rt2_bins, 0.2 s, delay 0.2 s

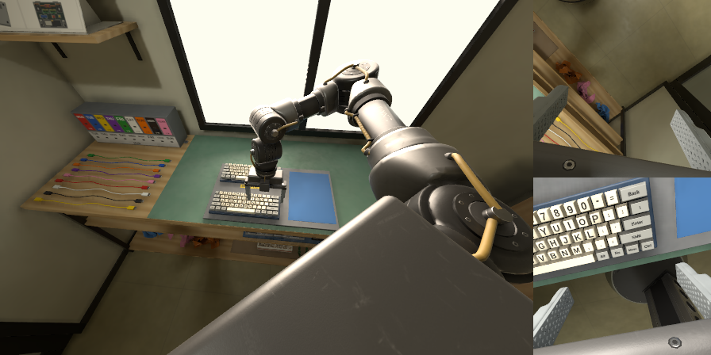R 422 -232 919, -11 9 -99, -62 -78 -1, 110. L 432 450 1195, 0 0 -100, 0 100 0, 110. Head -33 50. Camera 115 -41 1465, 54 -35 -77, -54 -84 0

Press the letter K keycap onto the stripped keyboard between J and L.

0 123 126 131 128 128 128 1 128 128 128 128 128 128 0 128 128
